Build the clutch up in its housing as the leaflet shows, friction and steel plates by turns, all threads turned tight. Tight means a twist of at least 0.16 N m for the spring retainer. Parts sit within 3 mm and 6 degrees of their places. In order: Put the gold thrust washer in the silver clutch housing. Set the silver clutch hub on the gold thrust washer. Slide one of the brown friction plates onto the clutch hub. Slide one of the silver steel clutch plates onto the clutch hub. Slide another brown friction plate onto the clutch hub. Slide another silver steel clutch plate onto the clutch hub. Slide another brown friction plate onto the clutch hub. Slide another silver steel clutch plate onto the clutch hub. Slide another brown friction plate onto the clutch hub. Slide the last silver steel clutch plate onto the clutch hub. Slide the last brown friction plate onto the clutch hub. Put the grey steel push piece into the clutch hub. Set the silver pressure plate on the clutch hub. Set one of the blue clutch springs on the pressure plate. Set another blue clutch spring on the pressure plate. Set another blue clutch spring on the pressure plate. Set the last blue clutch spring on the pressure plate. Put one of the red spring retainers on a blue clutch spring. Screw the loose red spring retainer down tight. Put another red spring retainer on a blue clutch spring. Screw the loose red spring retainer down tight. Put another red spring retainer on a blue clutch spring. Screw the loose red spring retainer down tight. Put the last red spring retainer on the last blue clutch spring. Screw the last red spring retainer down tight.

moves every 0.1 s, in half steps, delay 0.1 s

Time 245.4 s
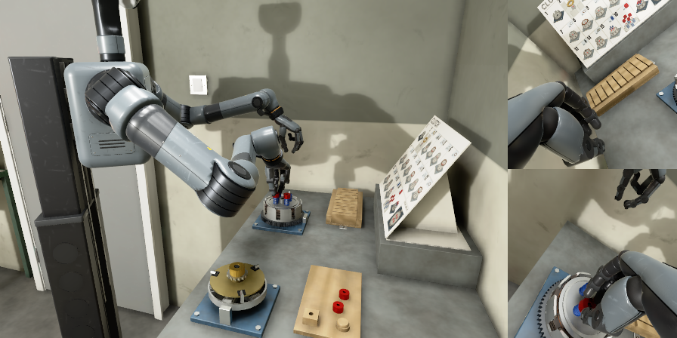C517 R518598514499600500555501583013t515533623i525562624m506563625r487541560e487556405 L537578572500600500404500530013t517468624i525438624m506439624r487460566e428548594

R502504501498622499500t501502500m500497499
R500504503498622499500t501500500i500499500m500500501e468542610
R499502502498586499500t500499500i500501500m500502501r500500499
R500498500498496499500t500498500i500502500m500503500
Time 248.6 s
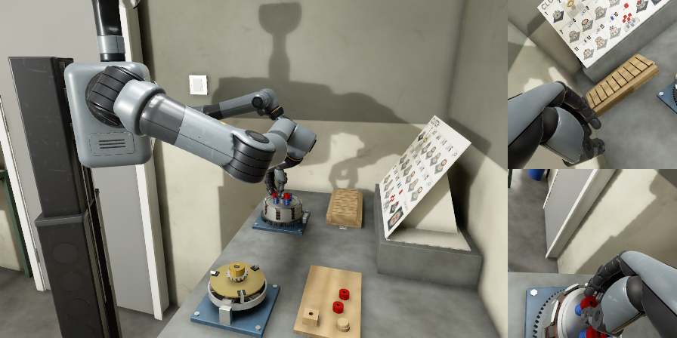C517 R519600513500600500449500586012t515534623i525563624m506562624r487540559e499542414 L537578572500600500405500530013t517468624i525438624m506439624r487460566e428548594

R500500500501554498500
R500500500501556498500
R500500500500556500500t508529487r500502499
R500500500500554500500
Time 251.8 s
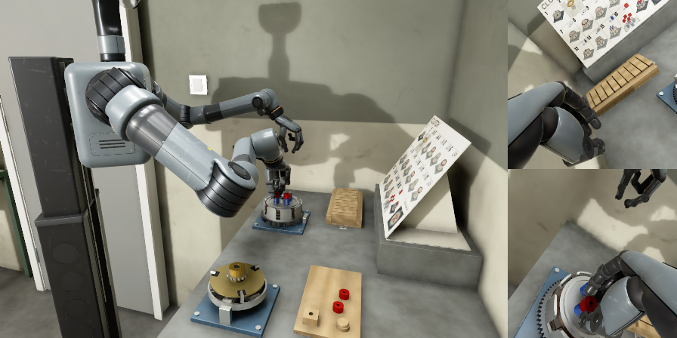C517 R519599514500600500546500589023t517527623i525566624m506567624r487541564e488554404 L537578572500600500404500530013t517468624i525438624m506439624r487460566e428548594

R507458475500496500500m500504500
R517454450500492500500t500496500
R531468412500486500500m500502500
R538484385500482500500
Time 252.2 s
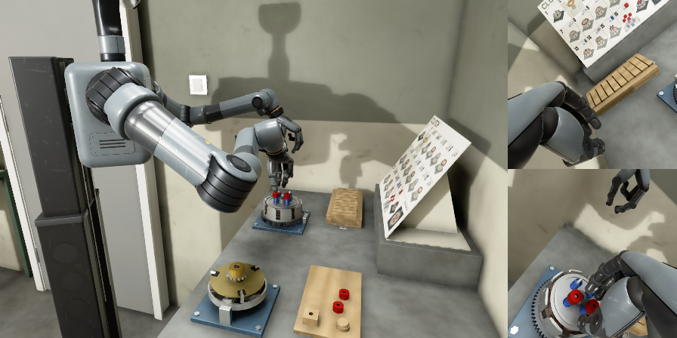C517 R521591506500600501542499591031t517523623i526571624m506570624r487540567e489549398 L537578573500600500404500530013t517468624i525438624m506439624r487460566e428548594

R541492372499480502500
R542496370499478502500
R544500371500478500500
R544508371500480500500
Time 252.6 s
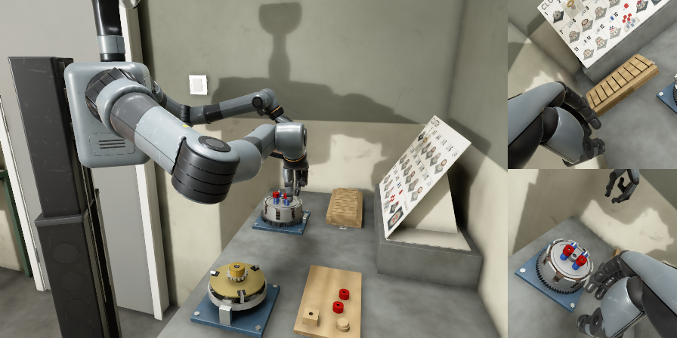C517 R530589479500600500528500596032t517523623i526571624m506571624r487540567e483537379 L537578572500600500405500530013t517468624i525438624m506439624r487460566e428548594

R544518371499480502500
R544526374499480502500
R543534376499480502500
R542542377499480502500
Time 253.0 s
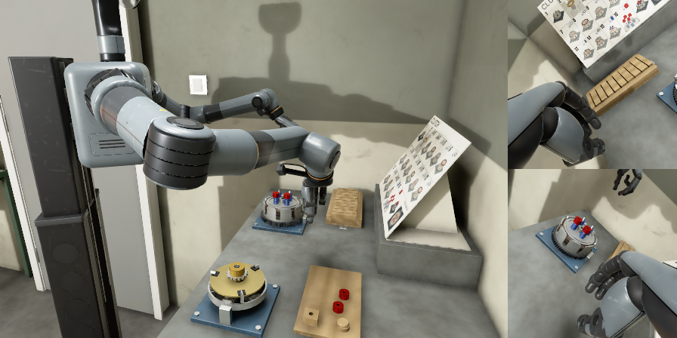C517 R540595448500600500511500599032t517522623i526571624m506571624r487540567e474527368 L537578572500600500404500530013t517468624i525438624m506439624r487460566e428548594

R539546380500480500500e494508498
R539548383500482500500e505514507
R538548387497482500500
R532546402497484500500
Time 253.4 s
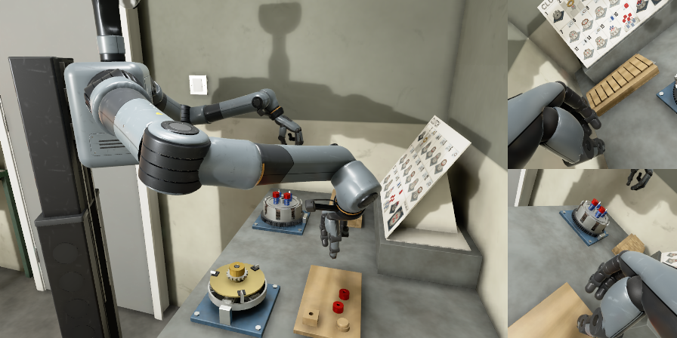C517 R548603425500600501499499600032t517522623i526571624m506571624r487540567e474529368 L537578572500600500404500530013t517468624i525438624m506439624r487460566e428548594

R521542435498490499500
R511534467498494499500
R503518490
hold
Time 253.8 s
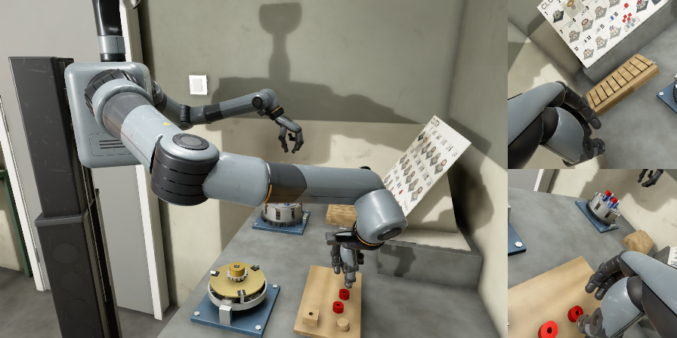C517 R552612413500600501491499600032t517522623i526571624m506571624r487540567e476534371 L537578572500600500404500530013t517468624i525438624m506439624r487460566e428548594

hold
hold
R501522498
R501542498t500503500i500498500m500497500
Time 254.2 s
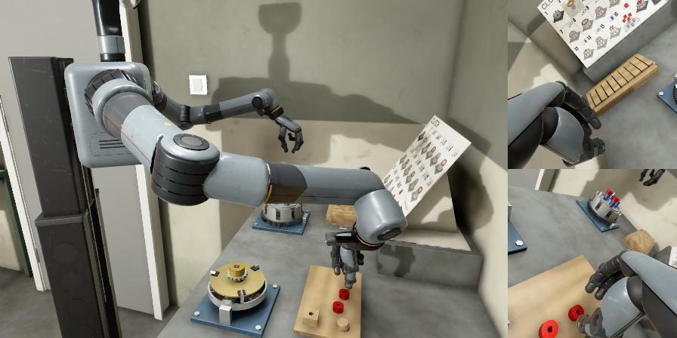C517 R552612413500600500492500600032t517522623i526571624m506571624r487540567e477534372 L537578572500600500404500530013t517468624i525438624m506439624r487460566e428548594

R502546501t500508500i499493500m500492500
R503538500t500506500i499494500m500494500
R500524500t501505499i500499499m500499499r500500499
R498510499t500499500i500499500m500498500r500500501
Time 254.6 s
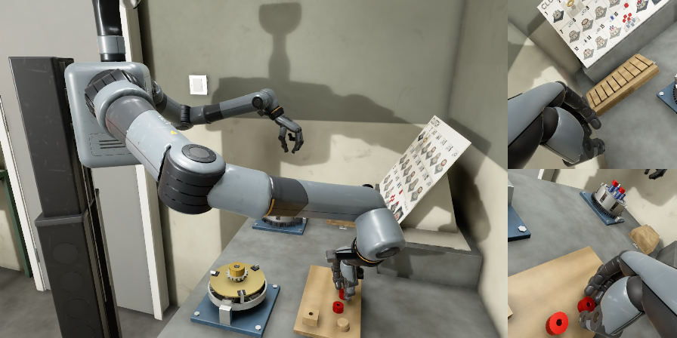C517 R552622413500600500492500600020t517529623i525565624m506565624r487540566e478540375 L537578572500600500404500530013t517468624i525438624m506439624r487460566e428548594

R498502499t500502500i500497500m500496500
Ri500498501m500496501
Rt500503500i500496500m500496500r500500499
Rt500501500i500499500m500499500r500500499
Rt501506498i500497499m500497498r500500498
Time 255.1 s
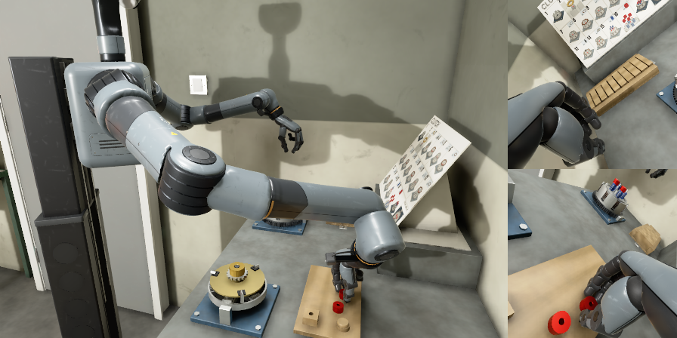C517 R552622413500600500492500600017t517529623i525564625m506562625r487540567e478540375 L537578572500600500404500530013t517468624i525438624m506439624r487460566e428548594

Rt501511497i500495499m500495498r500500497
Rt501513496i500494498m500495497
Ri499493498m500494498r500500497
Rt501512497r500500497
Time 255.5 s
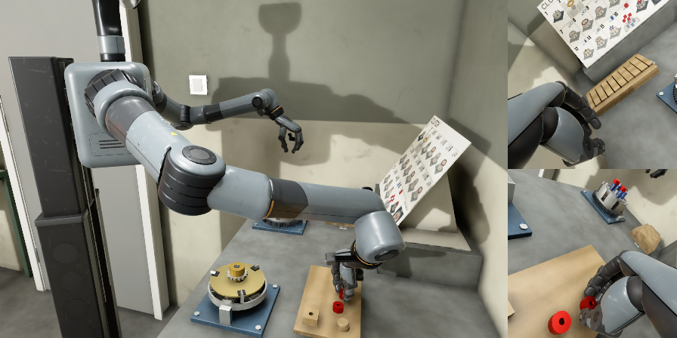C517 R552622413500600500492500600014t517531623i525563624m506561624r487540564e478540375 L537578572500600500404500530013t517468624i525438624m506439624r487460566e428548594

Rt501509498i500495499m500495499r500500497
Rr500500497
Rr500500497
R500496500m500496498
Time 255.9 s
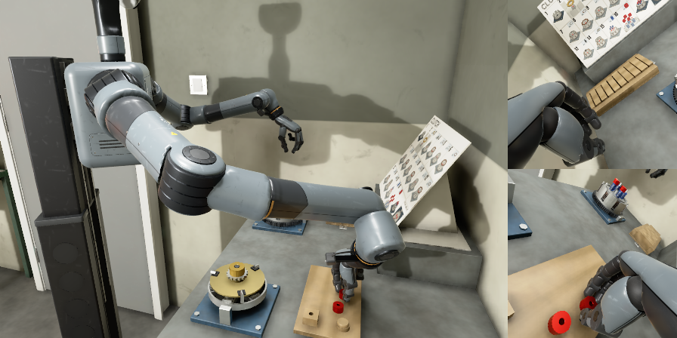C517 R552622413500600500492500600014t517531623i525563625m506561625r487540560e478540375 L537578572500600500404500530013t517468624i525438624m506439624r487460566e428548594

R500484500
R500470500r500501498
R498456499e495472483
R494444511500498500500e497466482
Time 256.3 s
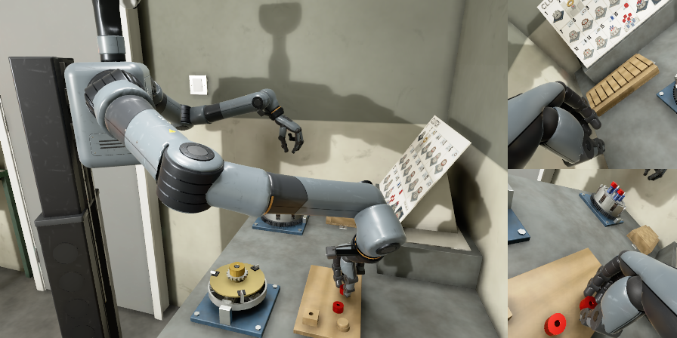C517 R552616413500600500492500600014t517531623i525563625m506561624r487541557e477536373 L537578572500600500404500530013t517468624i525438624m506439624r487460566e428548594

R493436528500494500500t500509498r500502499
R485438557500488500500
R476446588500480500500
R470454609502474501500
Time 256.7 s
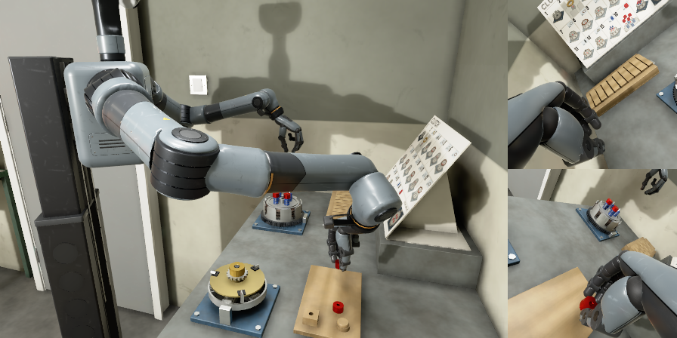C517 R550604422500600500485500599015t517531623i525563625m506561624r486543556e477532371 L537578572500600500405500530013t517468624i525438624m506439624r487460566e428547594

R467456615500474503500e528498522
R467458615499474502500e533498529
R469460616500474500500e537502537
R468464618502474501500
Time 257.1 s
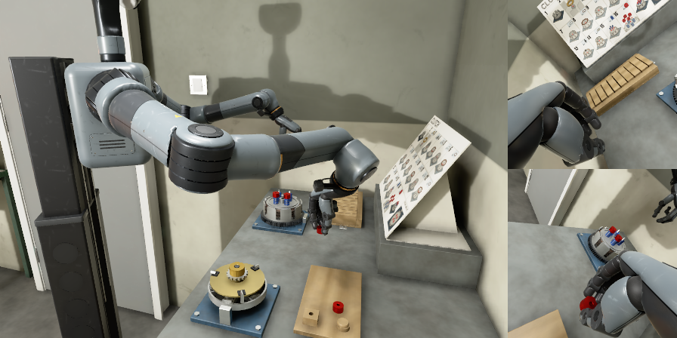C517 R543595447500600499466501594015t517531623i525563625m506561624r486543556e482531375 L537578572500600500404500530013t517468624i525438624m506439624r487460566e428548594

R467470619502474501500
R465478621500472500500
R465484621500472500500
R465490621500472500500
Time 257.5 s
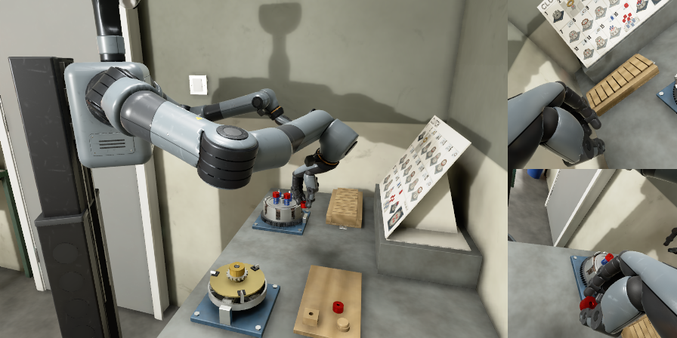C517 R535589476500600499445500584015t517531623i525563625m506561624r486543556e493535392 L537578572500600500404500530013t517468624i525438624m506439624r487460566e428548594

R465496621501472498500t501510497i500494498m500495498e540506591
R467500622501474498500t501511497
R467504622500474500500t501512497i499493498m500494498
R467508619500474500500t501514496
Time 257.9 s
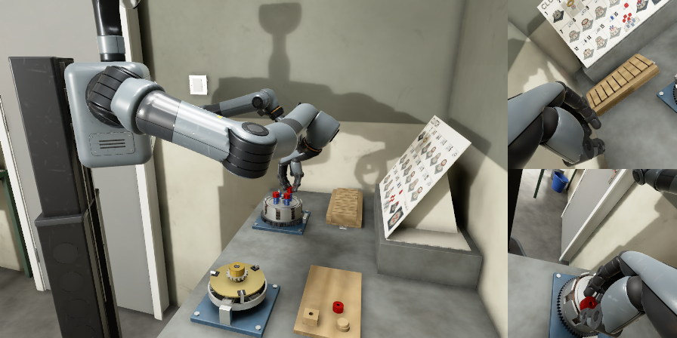C517 R529589499500600499431501572014t517531623i525563625m506561624r486543556e500536407 L537578572500600500404500530013t517468624i525438624m506439624r487460566e428548594

R468508610501474498500
R474510587501480498500i499492497m500493497
R482516555501488498500
R493518525
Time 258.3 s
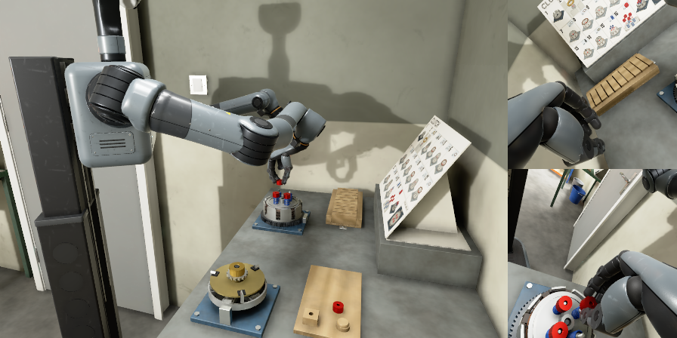C517 R522591521500600499420501560014t516532623i525563624m506561625r486543556e502537431 L537578573500600500404500530013t517468624i525438624m506439624r487460566e428548594

R498508506502498501500t501511497i500494498m500495498
Rt501508497i500495498m500496498
R500500500
Ri500495499
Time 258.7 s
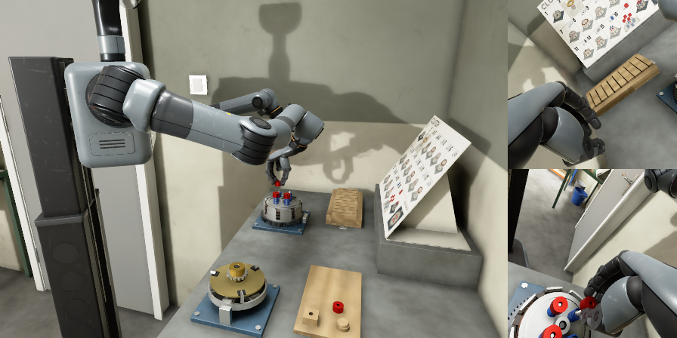C517 R522593522499600499419500558014t517531623i525563624m506561624r486543556e501538435 L537578572500600500404500530013t517468624i525438624m506439624r487460566e428548594

Rt501509498
R500504500501500498500
R502516501
R502522501501500498500
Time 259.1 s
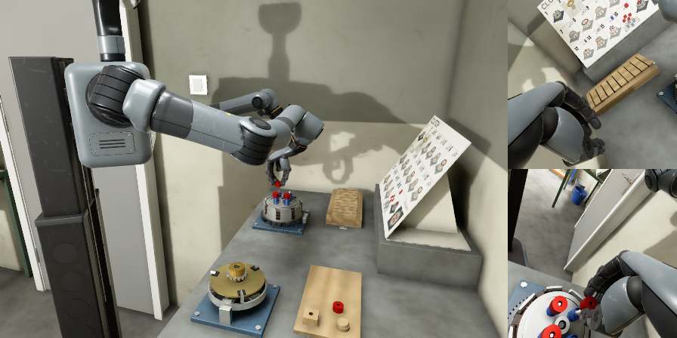C517 R522594522500600500419500558014t517531623i525563624m506561624r486543556e501538435 L537578572500600500405500530013t517468624i525438624m506439624r487460566e428548594

R502518501
R503512500
R500510500
R500508500
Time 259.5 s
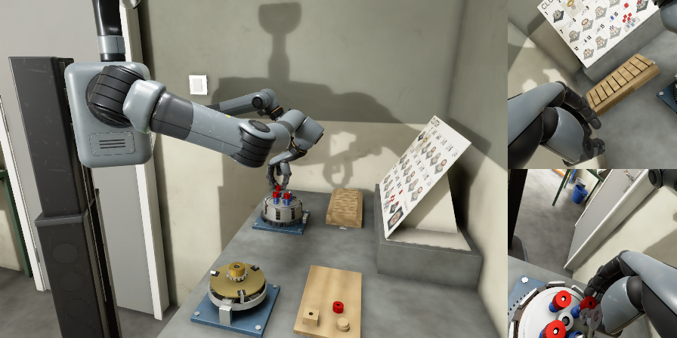C517 R523598523501600500419500558014t517531623i525563624m506561624r486543556e501539436 L537578572500600500404500530013t517468624i525438624m506439624r487460566e428548594

R500508500
R500506500
hold
Rt501511497i500494498
Rt501509498i500495499
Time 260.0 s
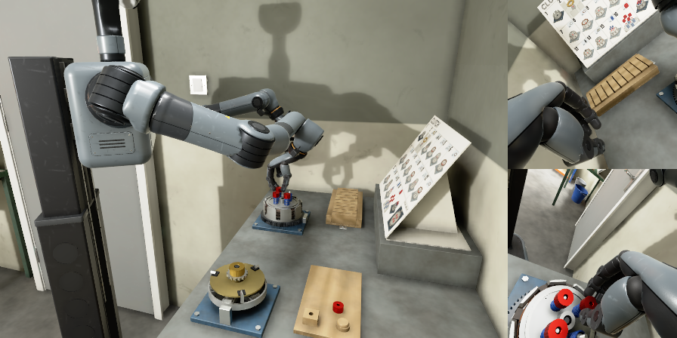C517 R522599523501600500419500558014t517531623i525563624m506561624r486543556e500540436 L537578572500600500404500530013t517468624i525438624m506439624r487460566e428548594

Rt501511497i500494498
R498502499500526500500t501513496i500493498m500494498e502502468
R500500497500574500500t501514496
R498500496500604500500
R497500498502610501500t502514496e476542412
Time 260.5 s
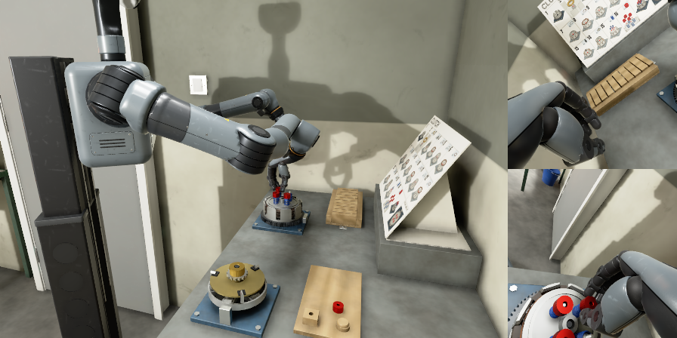C517 R522599523501600499453501588014t516531623i525563624m506561624r486543556e500542423 L537578572500600500404500530013t517468624i525438624m506439624r487460566e428547594

R497500498502608501500e464554433
R497500500502606501500
R496500502501606498500
R496500502501610498500
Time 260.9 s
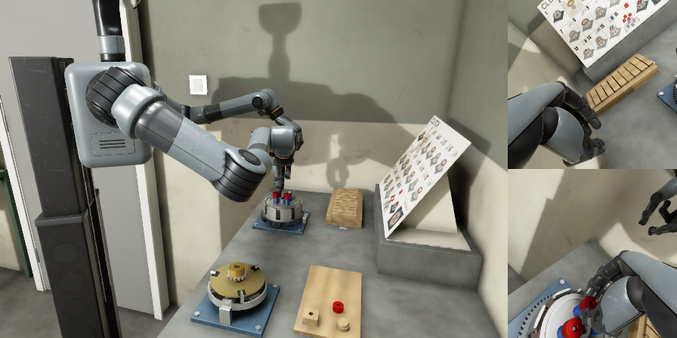C517 R522599523499600499520501598014t516532623i525563624m506561624r486543556e494551414 L537578572500600500404500530013t517468624i525438624m506439624r487460566e428548594

R496500502501616498500
R499500502501620498500
R499500502498622499500t502510497i500494498m500495498
R500500503498622499500t501504499i500498499m500498499
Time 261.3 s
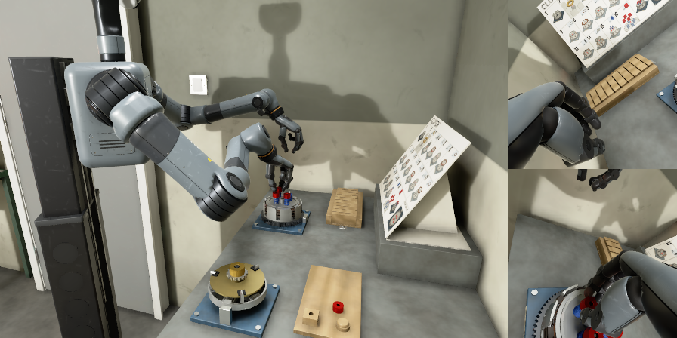C517 R522599523499600501587501549014t517532623i525563624m506561624r486543556e484564420 L537578572500600500404500530013t517468624i525438624m506439624r487460566e428548594

R500498503498612499500t500499500i500501500m500501500
R499496502498532499500t500499500
R498492499498440499500t500499500i500502500m500502500e523488442
R499490494501392498500t500498500e541474400
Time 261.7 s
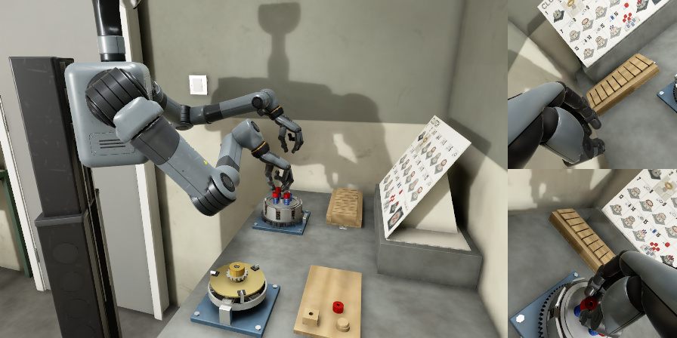C517 R522598524499600500600501507017t517530623i525564625m506563625r486543556e477569437 L537578573500600500404500530013t517468624i525438624m506439624r487460566e428548594

R499490494501380498500
R500494497500380500500t500499500
R499496502500380500500
R500498500502384501500i500499500
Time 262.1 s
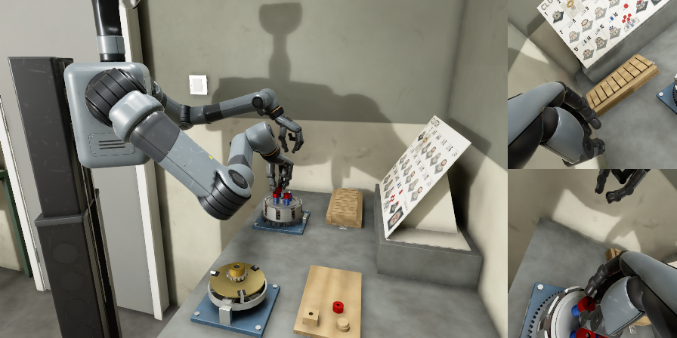C517 R521597523501600499549501587020t516528623i525566624m506564625r486543556e489558415 L537578572500600500405500530013t517468624i525438624m506439624r487460566e428548594

R504498498500392503500
R504498498500396503500
R503500500500396503500
R502504501500394503500t500503500r500497511
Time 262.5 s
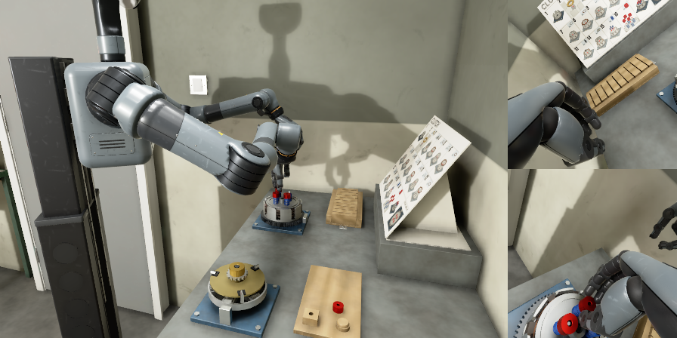C517 R522598522501600499481501598020t517529623i525566625m506564625r486543556e496547415 L537578572500600500404500530013t517468624i525438624m506439624r487460566e428548594

R502506501500388503500t500504500
R502506501502420501500
R499502502502508501500t501500500m500499500
R498500499500582500500t501506498i500497499m500496498r500501499
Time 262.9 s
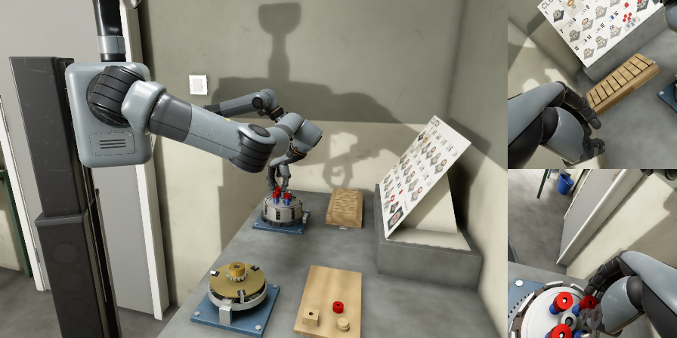C517 R523599523500600500428500569018t517531623i525566625m506564625r487540567e500541432 L537578573500600500404500530013t517468624i525438624m506439624r487460566e428548594

R497498495500606500500t501512496i500494498m500494497r500500497
R494498498500604500500t502514495i499493498m500494497
R493498502502602501500t502513496m500494498r500500497e470538448
R493498505503602500500i499493498r500500497
